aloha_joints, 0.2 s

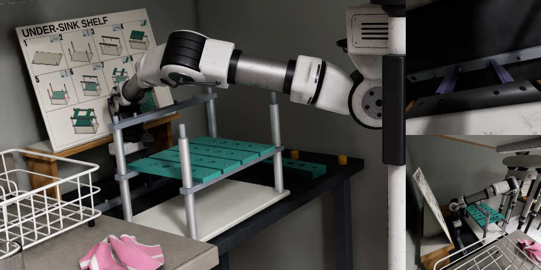R joints -35 108 123 72 60 66 155, 863 64 886, 1 0 -100, -1 100 0, 74. Torso joints 661. Base. Camera -320 1098 1406, 65 -72 -25, -75 -65 -9
[-0.614, 1.888, 2.149, 1.248, 1.052, 1.159, 2.699, 0.68, 0.661, 0.000, 0.000, 0.000]

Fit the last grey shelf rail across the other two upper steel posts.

[-0.615, 1.888, 2.149, 1.249, 1.053, 1.160, 2.700, 0.58, 0.661, 0.000, 0.000, 0.000]
